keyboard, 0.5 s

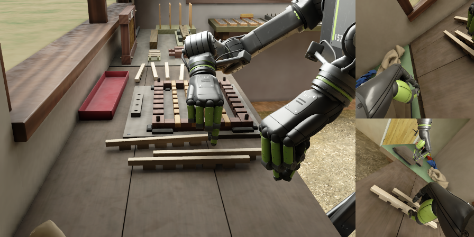R 74 336 759, 1 98 -20, 3 -20 -98, 11, tips 15 28 124, 15 65 126, 6 43 74, -10 40 66, -22 39 59. L 158 293 522, 1 100 1, 98 -1 21, 0, tips 14 -38 123, 19 -49 125, 6 -44 68, -10 -41 60, -21 -40 55. Base. Camera 378, 0 36 93, 100 1 0

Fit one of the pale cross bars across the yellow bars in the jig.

R> a1 f10 s1 k1
